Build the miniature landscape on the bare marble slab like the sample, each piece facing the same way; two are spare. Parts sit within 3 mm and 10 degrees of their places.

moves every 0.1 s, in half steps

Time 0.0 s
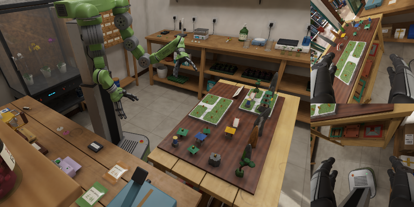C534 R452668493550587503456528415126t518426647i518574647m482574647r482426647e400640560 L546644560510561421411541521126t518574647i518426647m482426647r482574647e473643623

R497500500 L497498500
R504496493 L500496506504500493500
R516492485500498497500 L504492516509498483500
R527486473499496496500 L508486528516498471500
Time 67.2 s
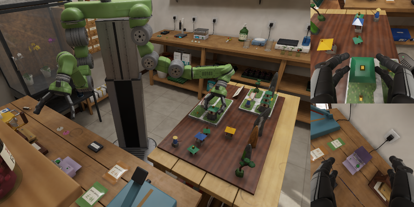C534 R382625424485571431408464484126t518426647i518574647m482574647r482426647e383637519 L578675487460573444419501559065t518541647i518460646m482459647r482541647e527627537

Li500499500
Lt500499500
Lt500499500
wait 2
L500488506
L503478509
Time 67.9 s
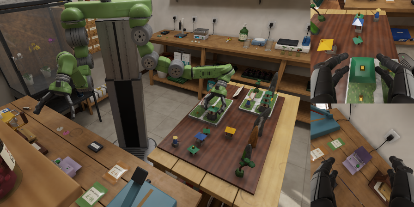C534 R382625423485571431408464484126t518426647i518574647m482574647r482426647e383637519 L578675487460573444419501559066t518541647i518459646m482459647r482541647e527626537

L506470511
Re500498500 L503462511t500497500i500503500m500503500r500497500e507488502
L480456494500506500500t500498500e494488494
Re500498506 L455458471503512500500t500494499i500508499m500508499r500492499e479480484
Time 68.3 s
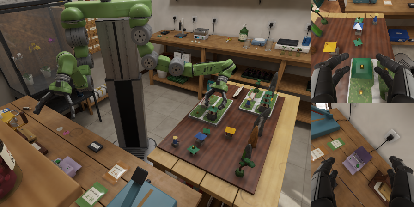C534 R382625424485571431408464484126t518426647i518574647m482574647r482426647e383636519 L578667488460573445420501560063t518539647i518461646m482461647r482539647e527623537

L433478448503518500500t500497500i500503500m500503500r500497500
L419502437501520499500t500496500i500505500m500505500r500495500
L413514431501522499500t500500501i500499500m500499500r500501500
L415516430500522500500t500501500i500499500r500501500
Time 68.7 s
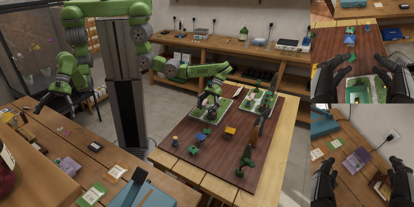C534 R382625423485571431408464484126t518426647i518574647m482574647r482426647e383636519 L562666475453575453429500571054t518535647i518465646m482466647r482535647e519624531

L417518430500522500500t500501500
L417522432501522499500
L416524431501522499500
L416524431500522500500
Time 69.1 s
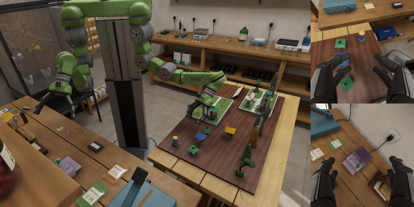C534 R382625424485571431408464484126t518426647i518574647m482574647r482426647e383636519 L544671459447576462442500582056t518536647i518464646m482464646r482536646e512627524

L422526434500520500500
L427528440500518497500
L440528450500514497500
L451528461499512499500
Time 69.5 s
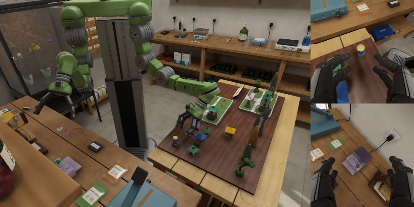C534 R382625423485571431408464484126t518426647i518574647m482574647r482426647e383636519 L529677446443577471454500589056t518536647i518464646m482464646r482536646e508630517

L468526476500508500500
L482524487500504500500
L492512494
hold
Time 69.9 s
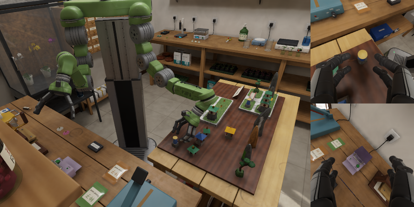C534 R382625423485571431408464484126t518426647i518574647m482574647r482426647e383636520 L524682441441576473458499591056t518536647i518464646m482464646r482536646e508631514

L497498503
hold
hold
hold
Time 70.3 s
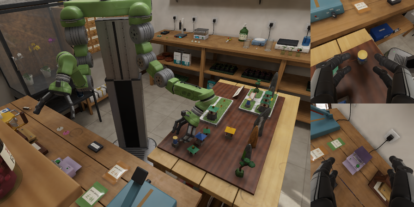C534 R382625424485571431408464484126t518426647i518574647m482574647r482426647e383636520 L524682441442577473458500591056t518536647i518464646m482464646r482536646e507631515

L489508497500502500500
L477518494499504499500
L470526490
L469528488
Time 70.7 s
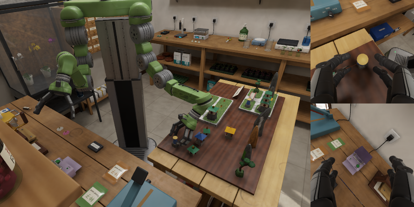C534 R382625423485571431408464484126t518426647i518574647m482574647r482426647e383636519 L519687439441577474459500591056t518536647i518464646m482464646r482536646e506633514

L472522491e487518498
L479516495t500497500i500502500m500503500r500497500
L487508498t500492500i500508500m500508500r500492500
L494502500t500488500i500512500m500512500r500488500
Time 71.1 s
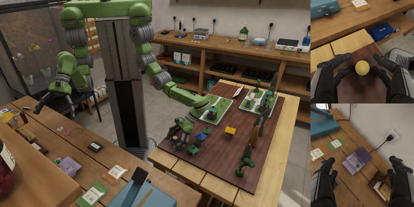C534 R382625423485571431408464484126t518426647i518574647m482574647r482426647e383637519 L516690438441577474459500591047t518531647i518468646m482469647r482531647e504636514

Lt500488500i500512500m500512500r500488500
Lt500488500i500511500m500512500r500488500
Lt500488500i500511500m500512500r500488500
Lt500495500i500510501m500499500r500501500
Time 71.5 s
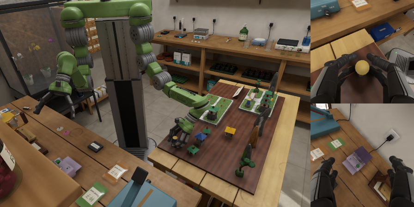C534 R382625424485571431408464484126t518426647i518574647m482574647r482426647e383637519 L516690438442577474459500591017t518515647i518482646m482477648r482523648e504636514

Lt500495500i500504500m500499499r500501499
Lt500499499m500506498r500494498
Lt500495498i500504498m500512497r500488497
Lt500493497i500510496m500517495r500483495
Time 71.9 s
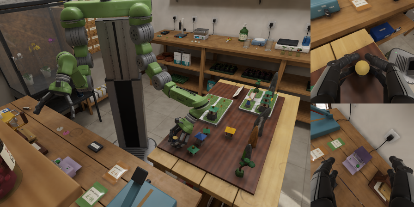C534 R382625423485571431408464484126t518426647i518574647m482574647r482426647e383637519 L516691438441577474459500591011t518513646i518486646m482477647r482523647e504636514

Lt500490496i500514494m500522493r500478493
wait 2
Lt500501500i500499500m500514496r500486496
Lt500504502i500494502m500509498r500491498
Lt500504502
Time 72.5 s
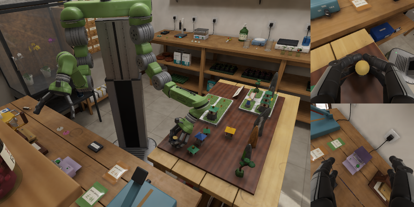C534 R382625423485571431408464484126t518426647i518574647m482574647r482426647e383637519 L516691438442577474459500591002t518509645i518491644m482477647r482523647e504636514

Lt500499500i500501500m500514496r500486496
Lt500494497i500509497m500520493r500480493
Lt500493496i500510495m500522492r500478492
Lt500496498i500507497
Lt500499500i500501500m500516495r500484495
Lt500504502i500494503m500509498r500491498
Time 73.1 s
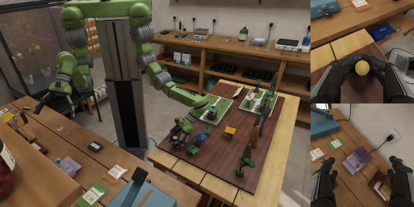C534 R382625423485571431408464484126t518426647i518574647m482574647r482426647e383637519 L516691438442577474459500591000t518507644i518494643m482477647r482523647e504636514

Lt500504502i500494502
Lt500502501i500498501m500511497r500489497
Lt500496498i500506497m500518494r500482494
Lt500493496i500511495m500522492r500478492
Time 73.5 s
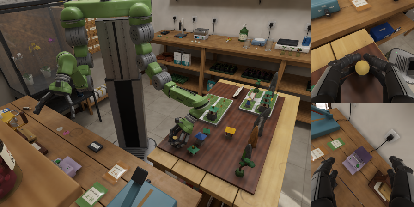C534 R382625424485571431408464484126t518426647i518574647m482574647r482426647e383637519 L516691438442577474459500591002t518509645i518491644m482477647r482523647e504636514

Lt500494497i500509496
Lt500497499i500505498m500520493r500480493
Lt500504502i500495502m500509497r500490497
L499496501t500504502i500494503m500509498r500491498
L499490501i500495502
